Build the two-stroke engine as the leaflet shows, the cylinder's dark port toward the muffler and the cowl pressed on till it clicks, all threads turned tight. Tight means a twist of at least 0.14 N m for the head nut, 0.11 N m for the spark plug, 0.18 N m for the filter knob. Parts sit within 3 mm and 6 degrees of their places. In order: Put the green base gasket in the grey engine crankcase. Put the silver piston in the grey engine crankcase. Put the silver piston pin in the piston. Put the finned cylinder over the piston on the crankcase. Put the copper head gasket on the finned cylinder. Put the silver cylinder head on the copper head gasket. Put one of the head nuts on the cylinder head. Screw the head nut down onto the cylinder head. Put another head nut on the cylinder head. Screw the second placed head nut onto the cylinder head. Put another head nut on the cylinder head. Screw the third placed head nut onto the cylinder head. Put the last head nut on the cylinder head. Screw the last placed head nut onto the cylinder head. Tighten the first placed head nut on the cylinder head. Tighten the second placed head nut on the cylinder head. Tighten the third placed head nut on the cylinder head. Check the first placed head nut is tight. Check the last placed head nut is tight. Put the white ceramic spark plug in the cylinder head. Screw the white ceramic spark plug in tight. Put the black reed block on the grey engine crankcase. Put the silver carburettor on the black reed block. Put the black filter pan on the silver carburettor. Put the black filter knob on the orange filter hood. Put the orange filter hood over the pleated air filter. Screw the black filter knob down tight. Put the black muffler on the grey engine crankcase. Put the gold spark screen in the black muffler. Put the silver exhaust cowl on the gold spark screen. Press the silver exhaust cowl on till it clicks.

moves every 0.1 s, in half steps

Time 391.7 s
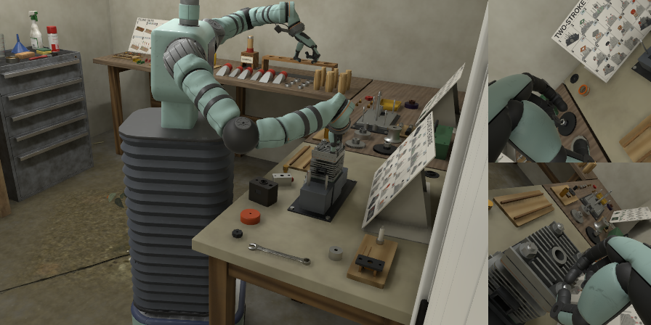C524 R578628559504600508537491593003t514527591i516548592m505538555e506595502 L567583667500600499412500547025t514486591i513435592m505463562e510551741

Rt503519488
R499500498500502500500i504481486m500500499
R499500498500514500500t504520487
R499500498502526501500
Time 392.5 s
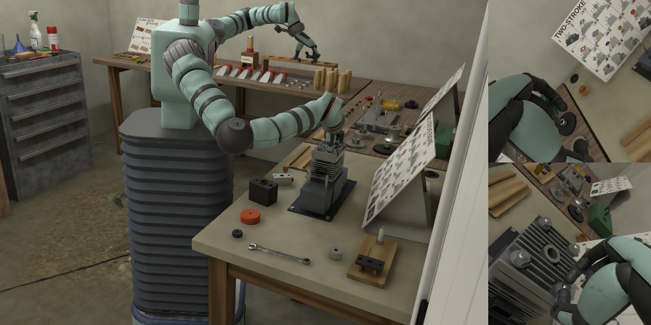C524 R579628559505600507561491579003t515527591i515549592m505538554e502595499 L567583667500600499412500547025t514486591i513435592m505463562e510551741

R497500497500532500500
R497500497500532500500
R497500497500532500500
R497500497502530499500
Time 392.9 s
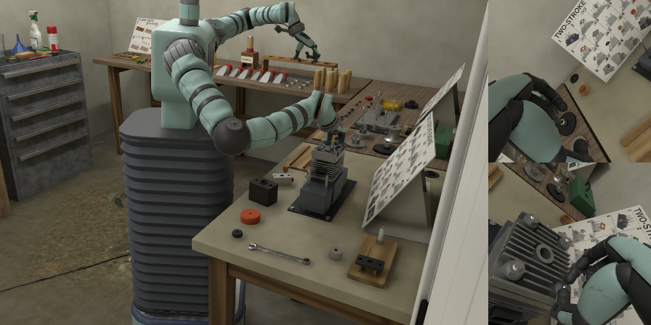C524 R579628559507600505578492562003t515528591i516549592m505537553e500595498 L567583667500600499412500547025t514486591i513435592m505463562e510551741

R497500497502518499500
hold
hold
R497500497500512500500
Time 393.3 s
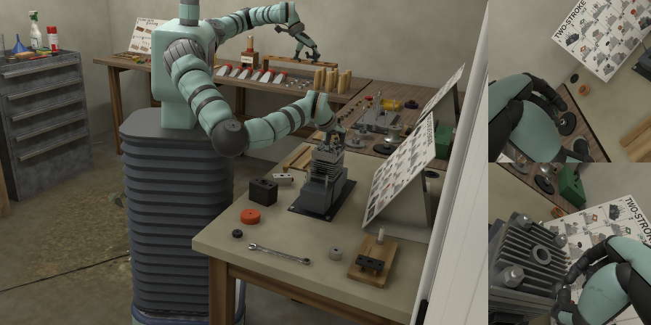C524 R579628559508600506583491556003t514528591i516549592m505537553e499596498 L567583667500600499412500547025t514486591i513435592m505463562e510551741

R497500497500526500500
R497500497500530500500
R497500497500528500500
R497500497500528500500
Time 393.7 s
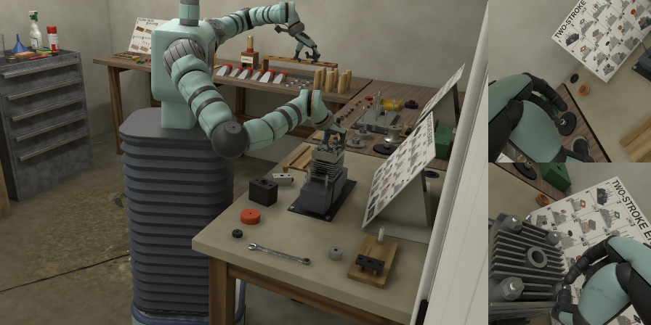C524 R579628559508600504592491538003t514528591i516549592m505537553e499597499 L567583667500600499412500547025t514486591i513435592m505463562e510551742

R497500497500530500500
R497500497500530500500
R497500497500530500500
R495500496500530500500
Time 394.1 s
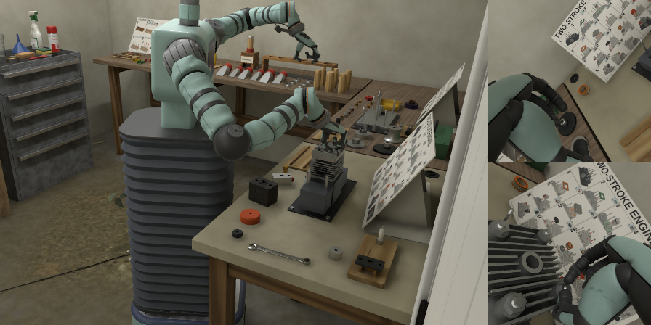C524 R579628559509600502598491516003t513528591i516548592m505537553e501600501 L567583667500600499412500547025t514486591i513435592m505463562e510551742

R495500496500530500500
R495500496499530502500
R495500496500530500500
R495500496500530500500
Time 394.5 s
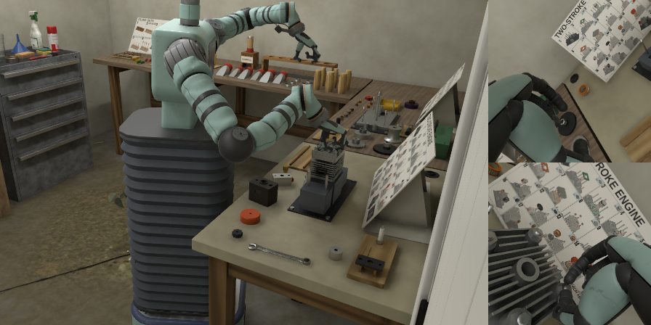C524 R579628559509600500599491494003t512528591i516549593m505537553e503603505 L567583667500600499412500547025t514486591i513435592m505463562e510551742

R495500496500528500500
R495500496500518500500
Rt508522484i505478482
hold
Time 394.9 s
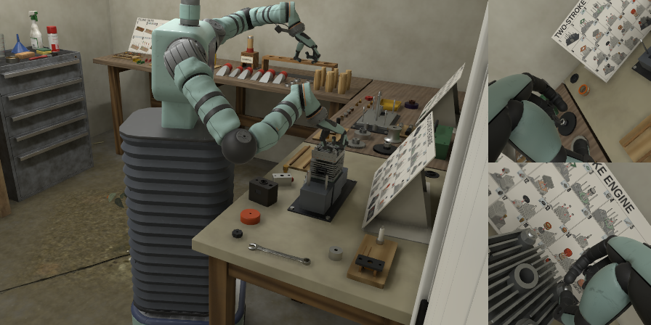C524 R579628559509600498598491482003t511528591i516549593m505537553e505605508 L567583667500600499412500547025t514486591i513435592m505463562e510551742

hold
R495500494500516500500
R495500496500532500500
R495500496500536500500
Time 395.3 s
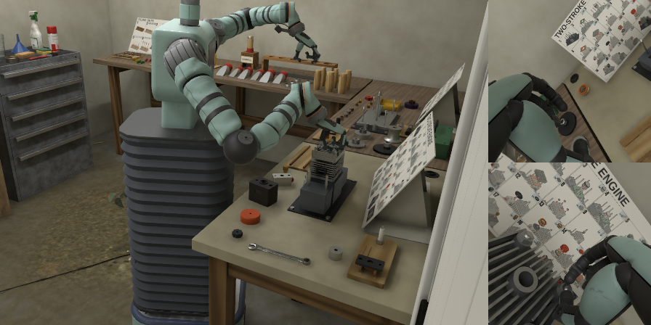C524 R579628559509600497595491471003t511528591i516549593m505537553e506607511 L567583667500600499412500547025t514486591i513435592m505463562e510551742

R495500496500534500500
R493500496500536500500
R494500494500536500500
R494502494500536500500
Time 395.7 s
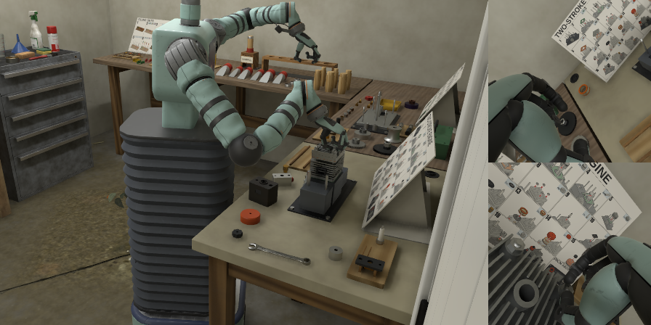C524 R579628559507600495585491448003t511528591i516549593m505537553e509613520 L567583667500600499412500547025t514486591i513435592m505463562e510551742

R492502493500536500500
R492500493500536500500
R492500493500536500500
R490500493500534500500t501520486e492538588
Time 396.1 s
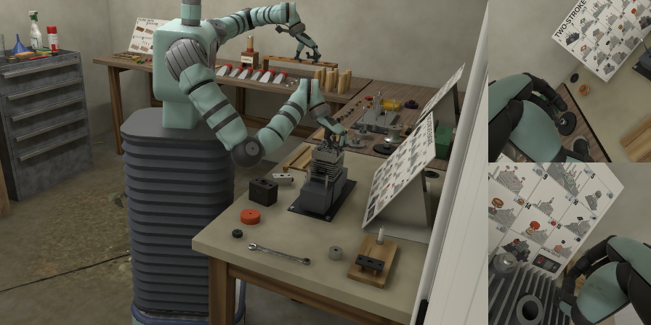C524 R580628559506600494568492427000t518540583i516546591m505537553e510620535 L568583667500600499412500547025t514486591i513435592m505463562e510551742

R486498498501534498500t500510497i505478483e490534595
R482494503499534498500t499502504i504481485e492524596
R480494504498528499500t500502505i504482486e495512572
R491492501501498498500t500504503i504481484e507494492
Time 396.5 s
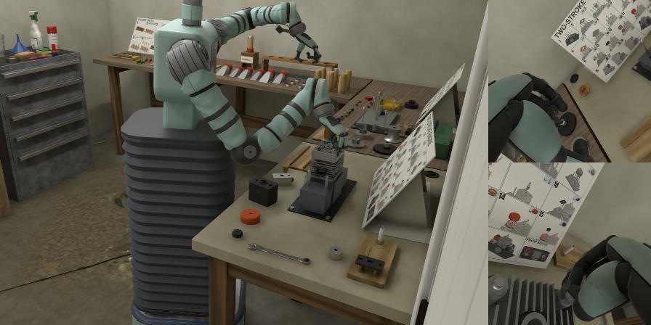C524 R580628558504600493548492412000t518548579i517542591m505537553e508625554 L568583667500600500412500547025t514486591i513435592m505463562e509551742

Rt500504502e505494464
Rt499501504i503485487
Rt499499505i503487489m500500501
hold
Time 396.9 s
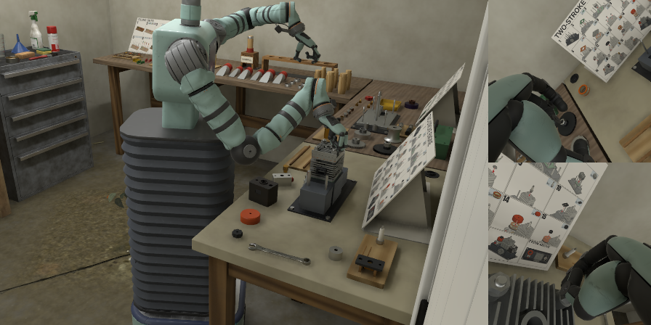C524 R580628559505600494552492415000t517548580i517541591m505537553e509625550 L567583667500600499412500547025t514486591i513435592m505463562e509551742

R490496497500500500500
Rt499498506i502488491m500501498
Rt499495507i502491493
R488496498500502500500t499494506i502493494
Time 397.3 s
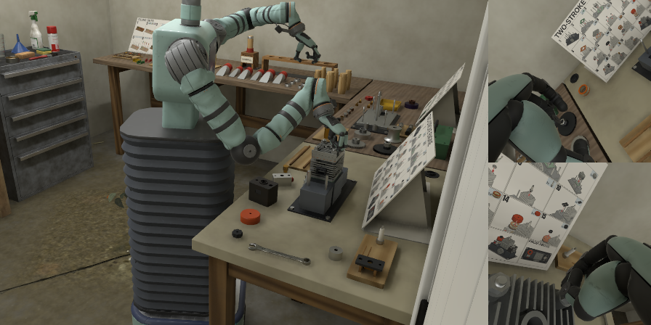C524 R580628559505600494552492415000t517547580i517541592m505538552e509625550 L567583667500600499412500547025t514486591i513435592m505463562e509551742

R486498498498512499500t498489509i500499497m500499502
R480498496498520499500t498482509i499509499m500497505
R476498497498524499500t497477511i498515500m500499507
R474498496498520499500i498515500m500500505
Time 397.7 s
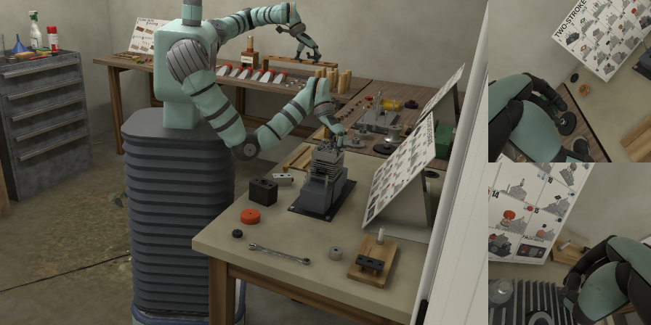C524 R580628559503600492540492409000t516538584i516548591m505536556e508626560 L568583667499600499412500547025t514486591i513435592m505463562e509551742

R477496493498506499500i498512500m500500505
R483498493501496498500t499491503i499506501m500500504e495504503
R497500495500494500500t500496501i500500501
Rt500499500i500498500
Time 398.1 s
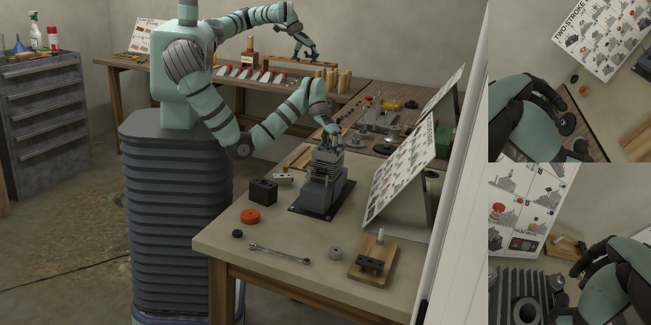C524 R576628558504600492540491409013t514522591i514559592m505536562e506627562 L566582666500600500412500547025t514486591i513435592m505463562e510551741

R506500502500498500500
hold
R496496499i500499500
hold
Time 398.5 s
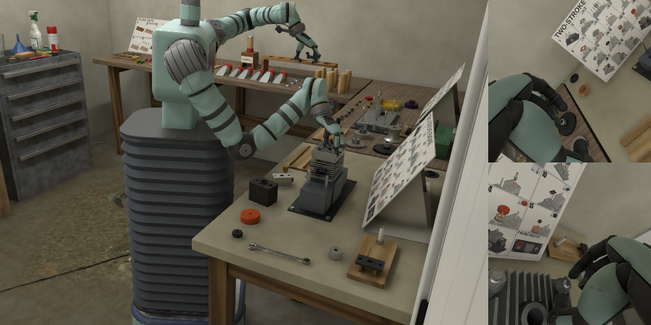C524 R577628559503600492540491409012t514523591i514557591m505536562e507627561 L567583667500600499412500547025t514486591i513435592m505463562e510552742

hold
hold
R501498496
hold
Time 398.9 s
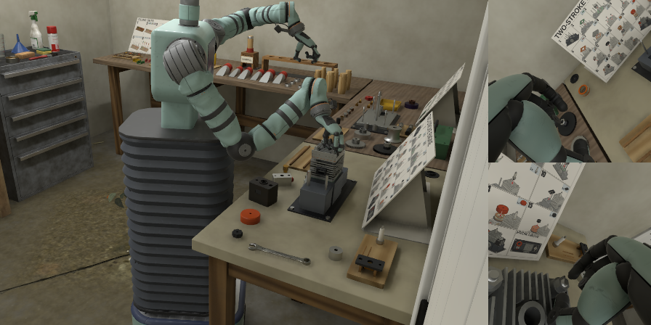C524 R577628558504600492540491409011t514523591i514556592m505536562e507626561 L567583667500600499412500547025t514486591i513435592m505463562e510552741

hold
hold
R495482503500488500500
R496470505500476500500e501498498
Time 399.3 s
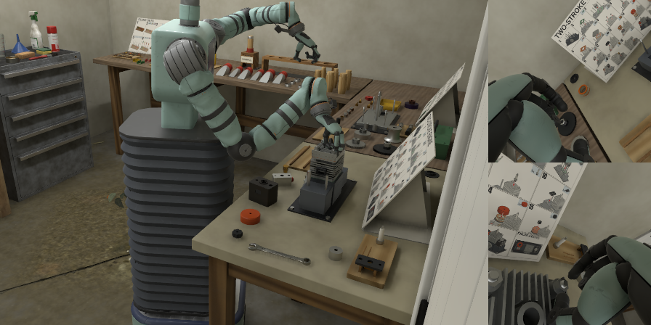C524 R577627559504600492544491411011t514523591i514556592m505536562e507626561 L567583667500600499412500547025t514486591i513435592m505463562e510552741

R495476509500462500500
R496488513500448500500
R496494513500442500500
R494498513502442501500e495494413
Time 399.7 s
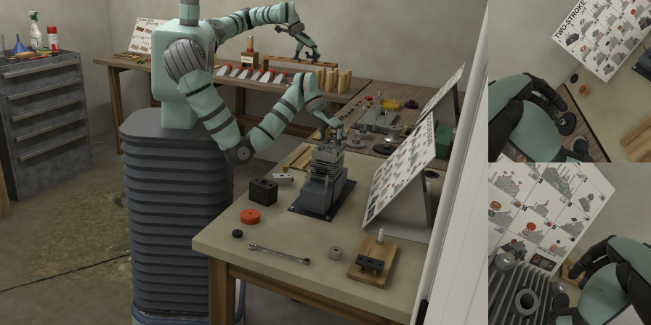C524 R577624562507600493573490432011t514523591i514556592m505536562e505627551 L567583667500600499412500547025t514486591i513435592m505463562e510551741

R494498513502442501500e497486407
R496496513502442501500e498478411
R495496515504442501500e496472417
R495496515504442501500
